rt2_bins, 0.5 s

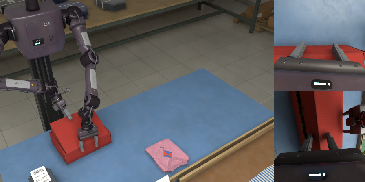R 395 -19 149, 56 21 -80, 82 -1 57, 40. L 610 -2 71, 26 -14 -95, -3 -99 14, 78. Base. Camera 1748 -429 1350, -67 45 -60, 56 83 -1

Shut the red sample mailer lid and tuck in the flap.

0 125 128 116 127 112 128 164 128 128 128 128 128 128 73 128 128 128
